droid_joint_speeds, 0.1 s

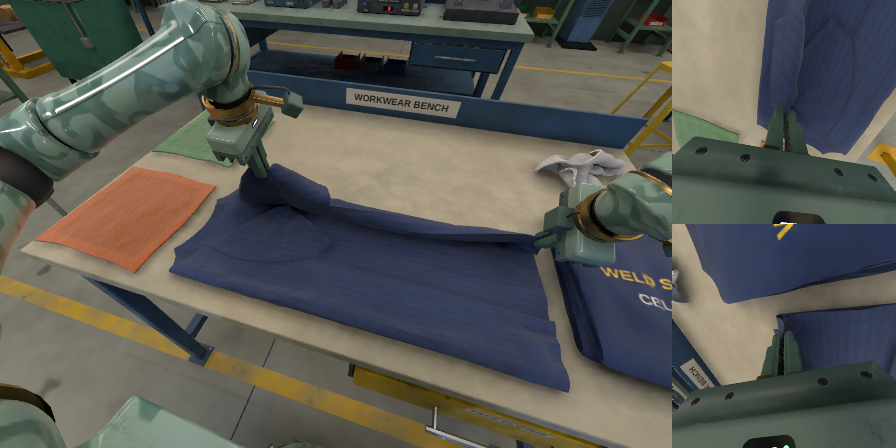R joints 111 49 -108 108 -133 75 -47, 586 -232 888, 44 2 -90, -90 -3 -44, 4. L joints 85 55 -57 113 124 -131 11, 518 283 968, 22 2 -98, -98 -3 -22, 4. Torso joints 239. Base. Head 19 49. Camera 184 25 1270, 62 21 -75, 32 -95 0

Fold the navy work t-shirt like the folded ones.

[-0.03, 0.05, -0.03, 0.10, -0.08, 0.00, 0.08, 1.00, -0.24, 0.17, 0.05, 0.35, -0.13, 0.14, 0.08, 0.95, 0.001, 0.000, 0.000, 0.00, 0.00, 0.00]
